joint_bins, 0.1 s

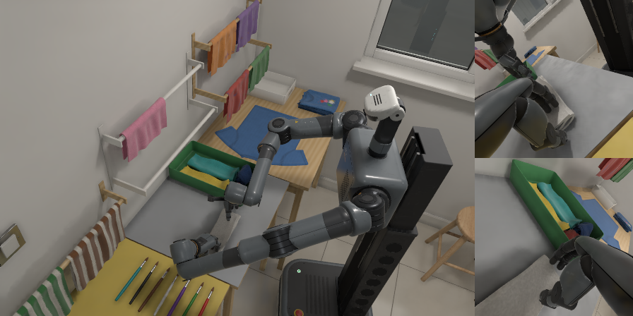R joints 73 21 -81 86 68 -108 165, 536 10 68, -2 14 -99, 8 -99 -14, 50, tips 17 13 123, 27 79 124, 6 80 124, -16 80 121. L joints 75 40 -125 38 -3 83 45, 583 197 27, -9 -15 -98, 47 87 -17, 44, tips 17 -16 123, 26 -77 125, 6 -77 125, -15 -77 121. Torso joints 617. Base. Camera 465 1039 1346, 4 -73 -68, -99 -12 7

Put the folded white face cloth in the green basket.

128 128 128 128 128 128 128 132 128 128 128 128 128 128 128 128 128 128 128 128 127 127 128 127 128 128 128 117 128 128 128 128 128 128 128 128 128 128 128 128 128 128 128 128
